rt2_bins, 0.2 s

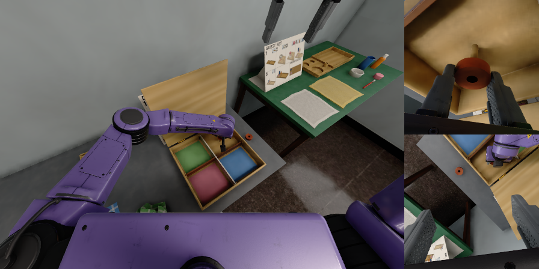R 498 -210 565, 0 0 -100, 0 100 0, 94. L 524 -109 72, 36 -8 -93, 23 97 1, 41. Base. Head 0 57. Camera 120 0 710, 54 0 -84, 0 -100 0

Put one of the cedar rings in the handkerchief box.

0 128 128 128 128 128 128 0 128 128 125 128 128 128 172 128 128 128 128 128
